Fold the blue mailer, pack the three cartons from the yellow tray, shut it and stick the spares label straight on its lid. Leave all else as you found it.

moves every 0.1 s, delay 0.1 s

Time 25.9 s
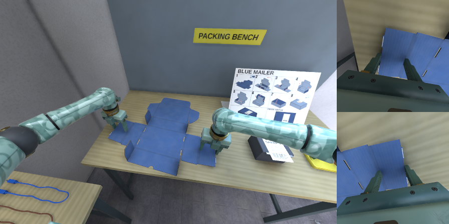C542 R549632326497600501596503472062e605559281 L435631359502600499596497473062e397570297 E509543

R484484502 L517488495
R487487501 L514490496
R500500498 L500503500
R514513494 L486516505
R516522495 L485523505
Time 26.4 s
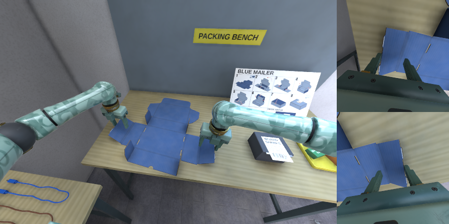C542 R548626327495600502596505473061e606556282 L436625358504600499596496473060e397567298 E509543

R510523497501500503500 L491523502500500497500
R503515498 L496515500
R501504499
hold
hold
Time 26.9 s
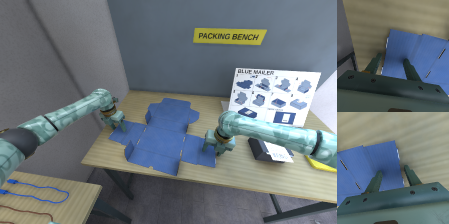C542 R552635325492600502596508473060e609561277 L432634360508600498596492473060e397571296 E509543

R494499501 L505500498
R489497503500500501500 L510498496499500499500
R488488503501500504500 L511488496499500496500
R490479502503500507485 L510478497498500492485
R488474502504500511500 L513475496497500488500
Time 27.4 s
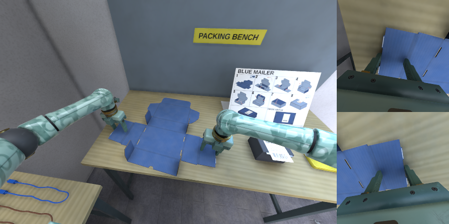C542 R550633326490599503596510473061e608561278 L434632359510600497596490473061e397570296 E509543

R482475502504500514475 L519478494496501486478
R480485504502499511500 L521488494497501490500
R483494505501500505483 L516495497498500495484
R489501503 L510501497
R495507500500500501488 L505507497500500499487
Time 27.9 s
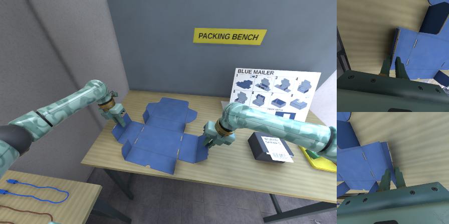C542 R544623327476597507593525474014e611559277 L440623357524597494593475473014e395567296 E509543

R500507499 L500507499
R502507497 L499505501
L498502501
R501506498 L498499501
R500499498 L500493500
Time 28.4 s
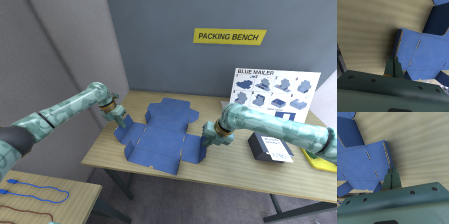C542 R543624328474596508593527474001e611560276 L441625357525596493593474474002e395569296 E509543

R499492498 L501486500
R497485500 L502482499
R495482500 L504481498
R492480501499500499500 L508480497501501501500
R488479502499500499500 L512479497501501501500
